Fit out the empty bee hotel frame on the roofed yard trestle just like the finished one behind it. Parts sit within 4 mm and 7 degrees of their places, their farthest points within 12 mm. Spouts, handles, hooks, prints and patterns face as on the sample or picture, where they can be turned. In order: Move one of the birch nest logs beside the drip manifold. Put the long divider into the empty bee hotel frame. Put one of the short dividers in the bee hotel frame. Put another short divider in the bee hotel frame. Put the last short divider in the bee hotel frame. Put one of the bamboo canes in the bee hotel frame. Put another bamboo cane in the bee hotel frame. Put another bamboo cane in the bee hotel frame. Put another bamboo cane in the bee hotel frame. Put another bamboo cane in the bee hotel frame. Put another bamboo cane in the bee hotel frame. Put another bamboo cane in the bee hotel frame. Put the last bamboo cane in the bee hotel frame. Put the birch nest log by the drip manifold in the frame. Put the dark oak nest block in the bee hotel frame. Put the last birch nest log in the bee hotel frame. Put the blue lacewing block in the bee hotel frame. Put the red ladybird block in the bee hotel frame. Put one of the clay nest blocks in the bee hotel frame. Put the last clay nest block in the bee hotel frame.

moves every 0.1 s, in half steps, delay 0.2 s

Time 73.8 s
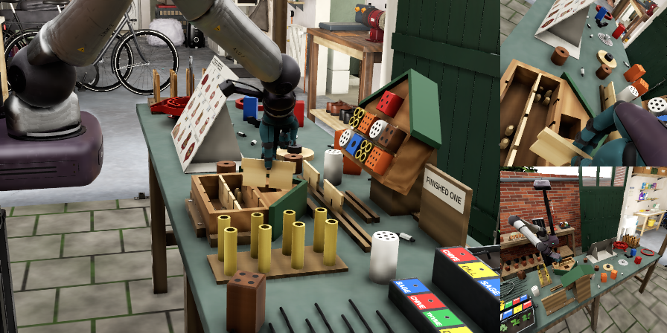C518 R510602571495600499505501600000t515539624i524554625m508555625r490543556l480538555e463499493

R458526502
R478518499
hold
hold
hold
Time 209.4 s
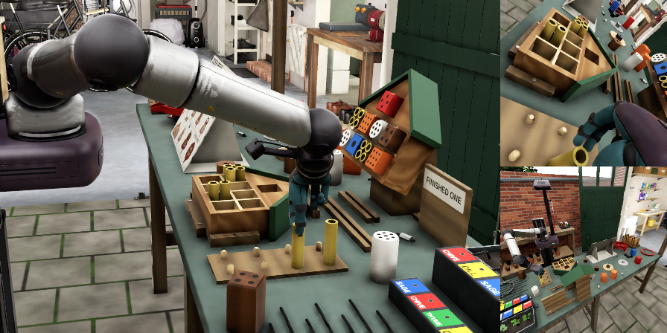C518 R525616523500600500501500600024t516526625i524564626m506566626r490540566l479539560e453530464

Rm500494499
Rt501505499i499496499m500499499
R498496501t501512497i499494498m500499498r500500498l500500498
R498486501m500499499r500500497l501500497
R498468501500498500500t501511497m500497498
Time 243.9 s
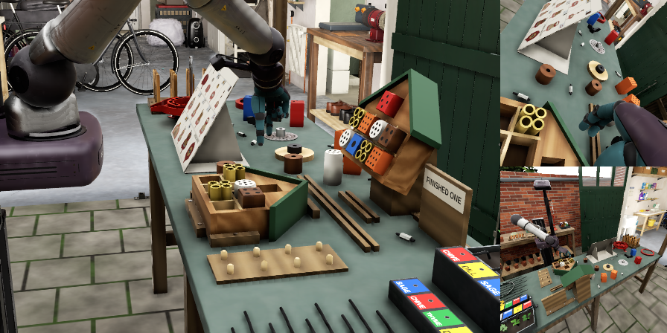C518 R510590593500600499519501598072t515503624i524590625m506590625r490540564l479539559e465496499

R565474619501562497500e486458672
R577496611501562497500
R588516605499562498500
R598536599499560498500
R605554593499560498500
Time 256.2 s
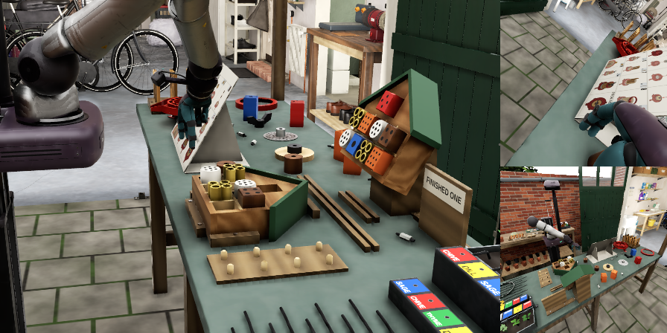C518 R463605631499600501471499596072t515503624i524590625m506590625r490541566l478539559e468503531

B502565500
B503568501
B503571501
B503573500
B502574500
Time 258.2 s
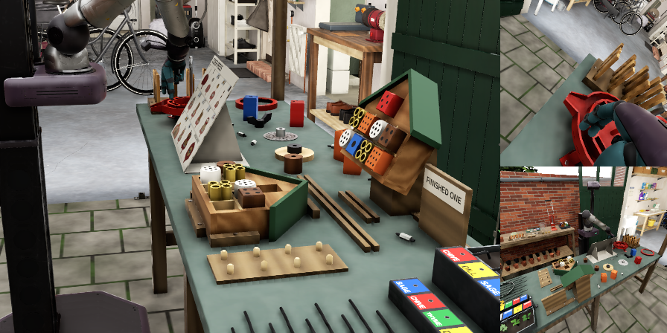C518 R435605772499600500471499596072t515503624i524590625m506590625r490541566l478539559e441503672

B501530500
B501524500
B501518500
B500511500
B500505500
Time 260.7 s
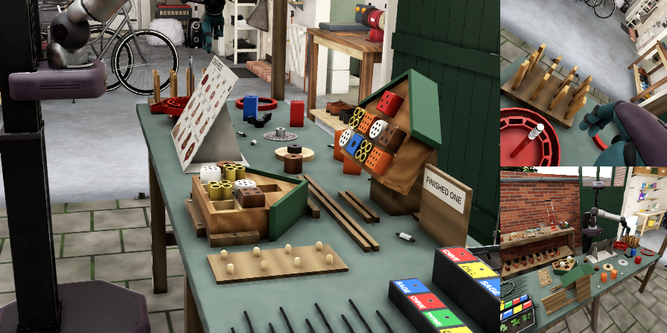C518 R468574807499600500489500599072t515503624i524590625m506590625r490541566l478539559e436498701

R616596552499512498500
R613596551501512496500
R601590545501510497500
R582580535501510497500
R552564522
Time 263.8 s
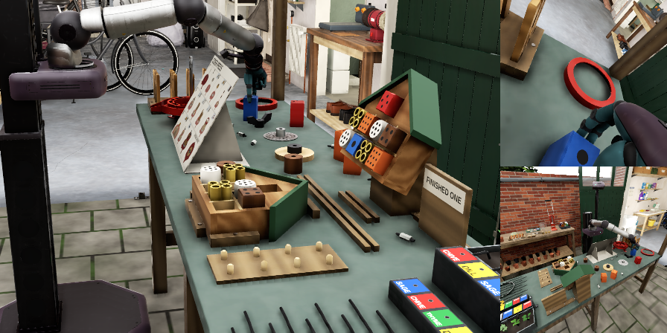C518 R504619823500600500512500599046t515514625i524575626m506575625r490541566l478539559e455534729

Rr500500497
R499494496t502522496i499488498m499489497r500500497l501500498
R499484496500502500500l501501498e499494496
R499466496r500500497l500501498e498486494
R499436496499506498500r500500497l500500498e492464490
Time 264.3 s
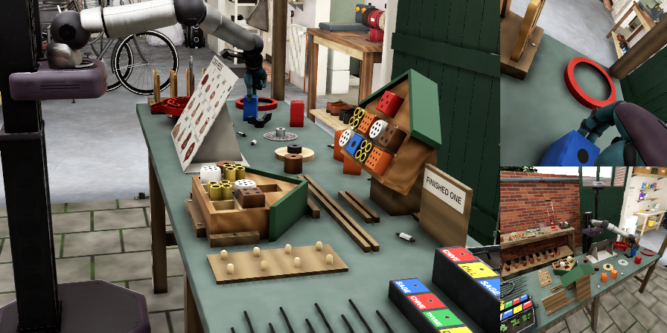C518 R504619823500600500512500599043t515517624i523575625m506575625r490540562l479539556e455534729

R500410487499508498500e488446483
R504390465500512500500r500501497l500501498e480426467
R512390437500514500500
R520410400500518500500
R526438368500522500500t501522495r499501499l500501499
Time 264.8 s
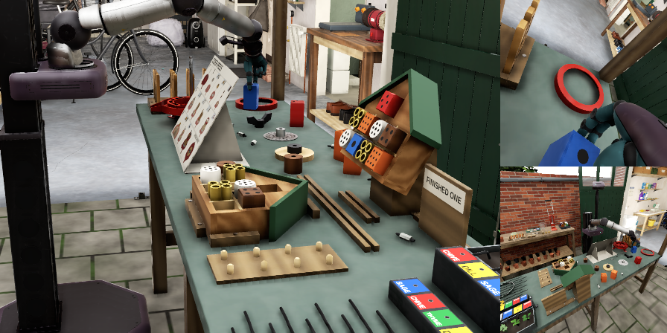C518 R504605821500600500517500599043t515517624i523575625m506575625r490540558l479540553e453525725

R528464346501524502500
R531480336501524502500
R531488334500522500500r500501499
R531490334500522500500
R531488336500522500500e461494408
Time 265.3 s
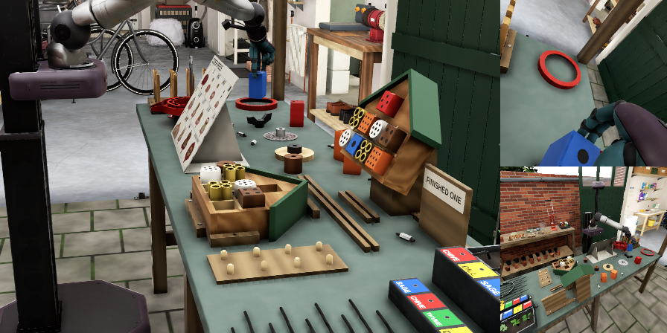C518 R510592793500600500533500594043t515517624i523575625m506575625r490542557l478542551e446511706

R531490336500524500500e461500412
R531490336500524500500
R531490334498524501500
R531490334498524501500
R526490334498524501500
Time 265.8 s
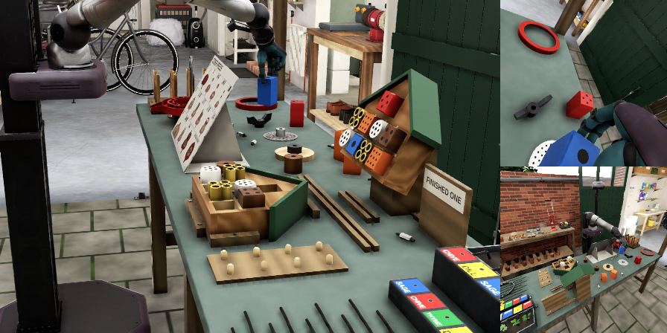C518 R517590757500600500549500587043t515517624i523575625m506575625r490543556l478542551e437509685

R520490334500522500500
R512490335500522500500e457514439
R501492334500524500500
R492494333500524500500
R480494333500524500500
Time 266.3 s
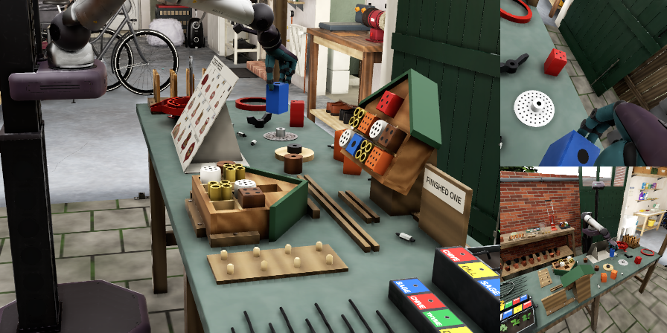C518 R523588720500600500564500577043t515517624i523575625m506575625r490543556l478542551e428510671

R472496336500522500500
R461496340498522501500
R452498341498522501500
R445498343498522501500e432510452
R439498345500522500500e433514454
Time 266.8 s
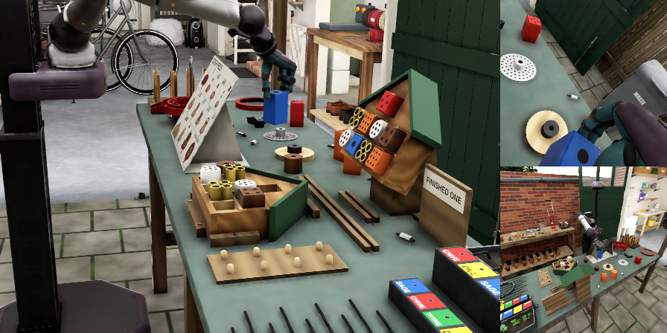C518 R519588683500600500576500564043t515517624i523575625m506575625r490543556l478542551e416512659

R435498347500522500500
R435498345500520500500
R435498347500520500500
R435500347500520500500
R435500347498522501500
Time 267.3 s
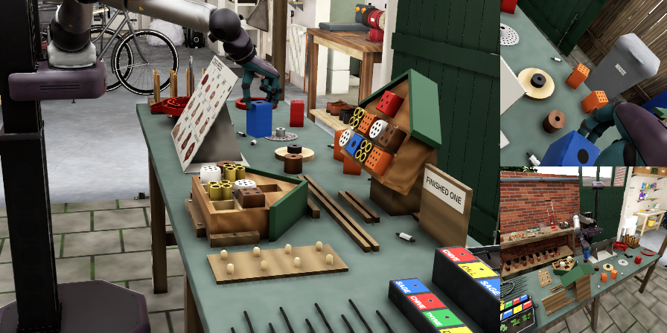C518 R507588648500600500586500551043t515517624i523575625m506575625r490543556l478542551e401514649

R435500347498522501500
R435498347498522501500
R437500351500520500500
R442506366500520500500
R452512388500518500500
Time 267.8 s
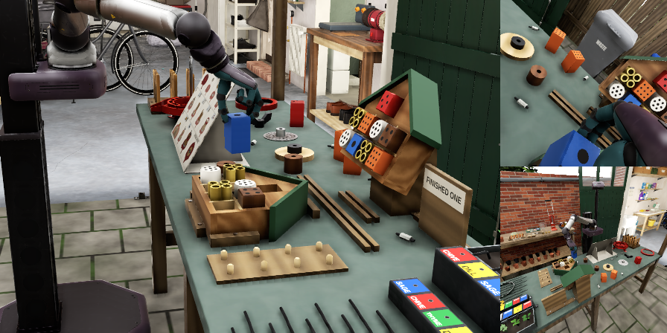C518 R493588614500600500593500536043t515517624i523575625m506575625r490543556l478542551e394520644

R466518423498514501500
R480520454
R490514482498504501500
hold
hold
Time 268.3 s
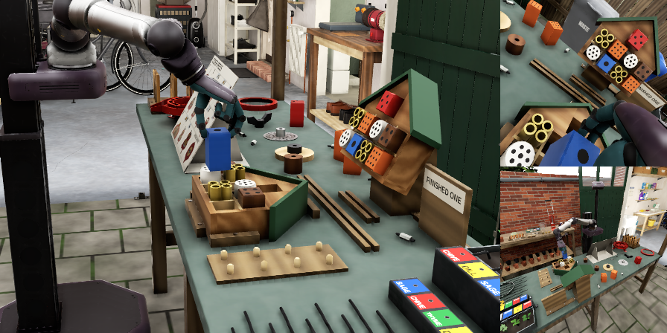C518 R483591590500600500597500525043t515517624i523575625m506575625r490543556l478542551e395529641

hold
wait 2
R499498504
R498498507
hold
hold
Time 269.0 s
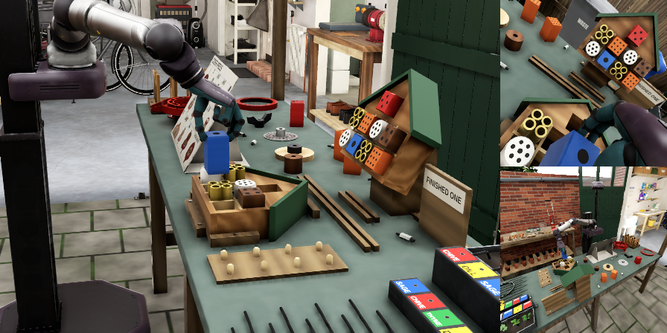C518 R483592590499600500597501524043t515517624i523575625m506575625r490543556l478542551e395530641

hold
R496508501
R496520501
R497538503e495524493
R497550503e497528492
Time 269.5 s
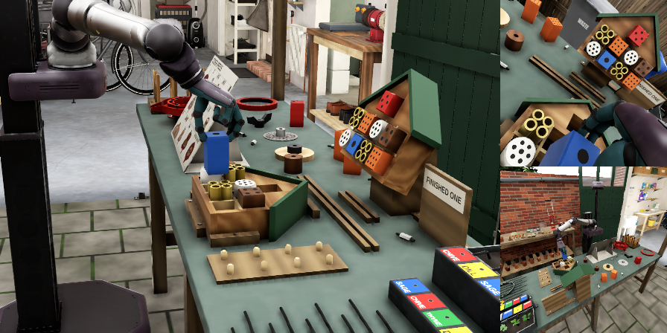C518 R483593590499600500597501524043t515517624i523575625m506575625r490543556l478542551e395529641

R497552503e499532492
R496546501
R499548503
R499554503
R499560503
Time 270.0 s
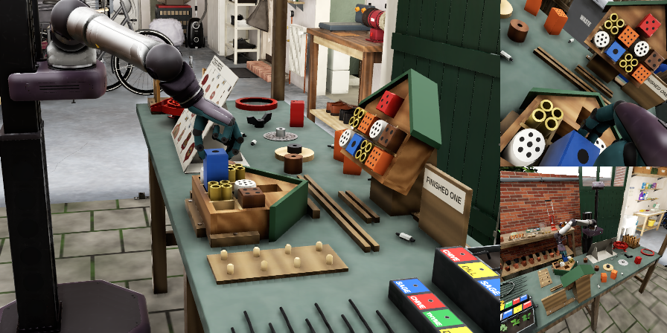C518 R483604590499600500597501524043t515517624i523575625m506575625r490543556l478542551e394535640

R498558501
R499546503
R499532503
R499516503
hold
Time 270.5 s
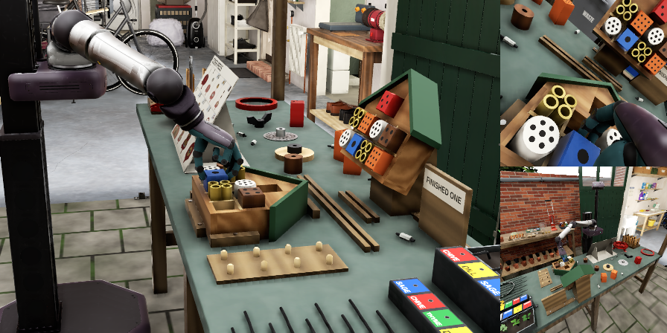C518 R483616590499600500597501524043t515517624i523575625m506575625r490543556l478542551e395542639

hold
Rt500516497i499491499m500492498
R498494501t500506500i500497500m500497500
R498486501t500499500i500501500m500501500
R499476503t500497500i500503500m500503500
R499466504t500496500i500505500m500505500
R501458508500502500500t500486500i500515500m500515500r500500503l501498502
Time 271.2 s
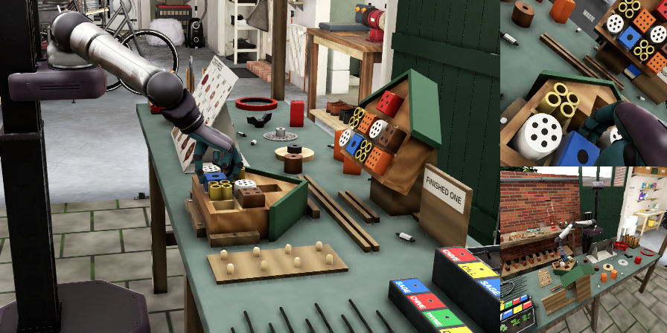C518 R483617590499600500597501524045t515515624i523576625m506576625r490543556l478542551e395543639

R510446528t500489500i500512500m500512500r500499504l501497503
R524434557500504500500r500498507l500498506
R542434595t500499500r500499504
R556442624500504500500r500500504l500500503e492418520
R565450643500506500500r500500502l501500502
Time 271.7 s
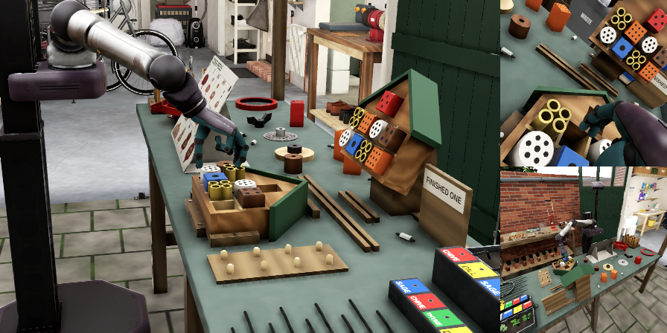C518 R485607594499600500597501523072t515503624i523590625m506590625r490541560l479539555e393534640

R568454650500506500500r500500502
R568454650500506500500r500500502l500500502
R568454650500504500500l500500501
R568452650500504500500r500499501
R568452650500506500500
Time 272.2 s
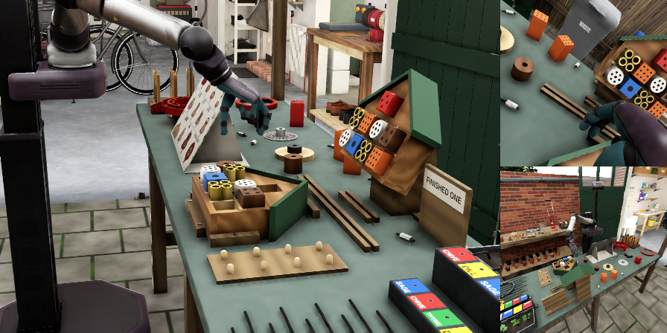C518 R499596624499600500598501519072t515503625i523590625m506590625r490541565l479539559e395515647

R568452650
R568454650501506497500
R566458651501506497500e557454577
R563462654e559458583
R557470656500506500500e559462589
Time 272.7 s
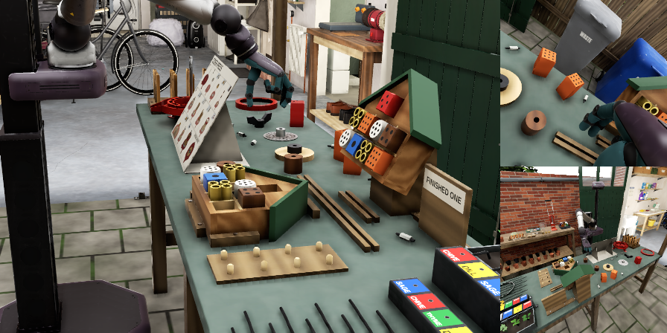C518 R514586657499600500599501515072t515503625i523590625m506590625r490540566l479539559e407500662

R552478660
R548488661500506500500
R544496662499506498500
R539504664499506498500
R533514666499506498500
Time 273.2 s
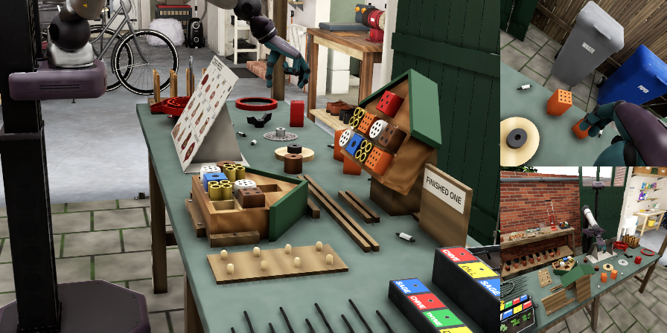C518 R528580691499600500599501511072t515503625i523590625m506590625r490540566l479539559e420492682

R528524664
R524532663500504500500
R519536663500506500500e543522616
R519536663e539530618
R517538664499506498500e537538618
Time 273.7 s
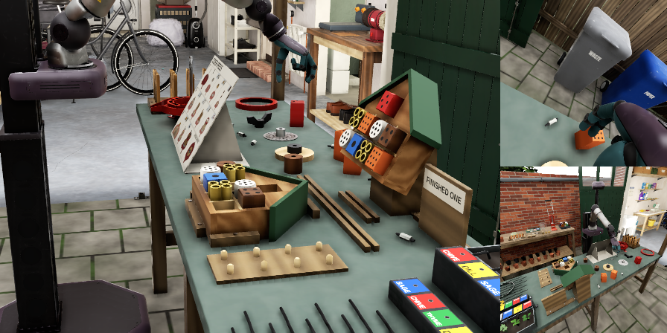C518 R536584727500600500600500507072t515503625i523590625m506590625r490540566l479539559e431491707

R519538663499506498500
R519540663
R519540663500504500500
R518540661500504500500
R517538657499506498500
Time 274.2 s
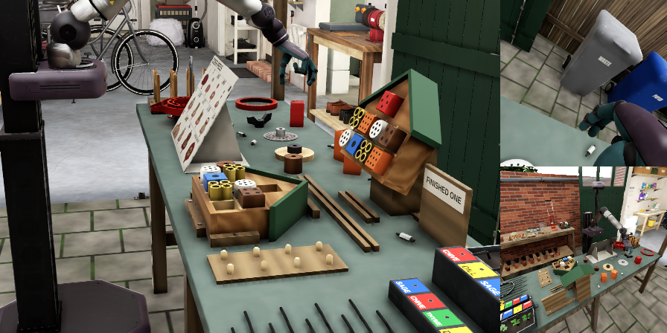C518 R540593764500600500600500502072t515503625i523590625m506590625r490540566l479539559e439499733

R516540641499506498500
R512540619
R508538578502504499500
R503532545
R502520516
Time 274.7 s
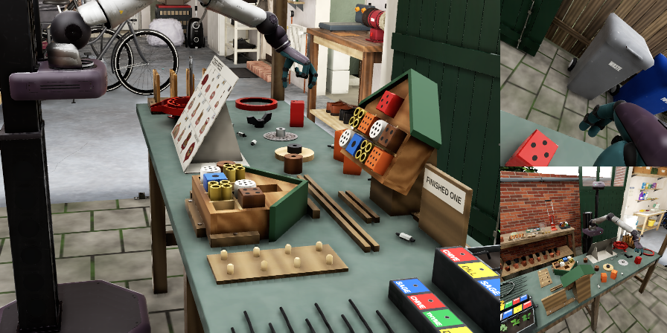C518 R545602797500600499600500499072t515503625i523590625m506590625r490540566l479539559e444518755

hold
hold
hold
hold
hold
R498498494
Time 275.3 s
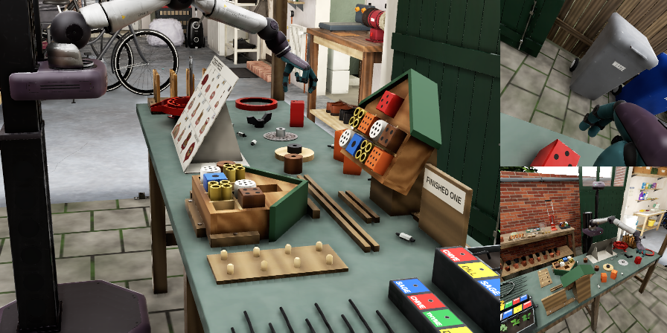C518 R545607803500600500600500497072t515503625i523590625m506590625r490540566l479539559e445525759

R497498492
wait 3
Ri500499500m500499500
R497508499500502500500t500504500i500495500m500495500
R498520501500504500500
R497540503500508500500t500504500i500495500m500495500
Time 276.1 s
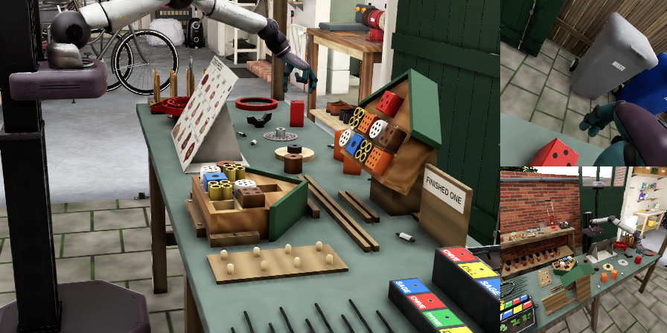C518 R545607803500600500600500497072t515503625i523590625m506590625r490540566l479539559e445525759

R499552503499508498500t500504500i500495500m500495500
R498552501t500504500i500495500m500495500
R498540501t500504500i500495500m500495500
R497522499t500504500i500495500m500495500
Rt500504500i500495500m500495500
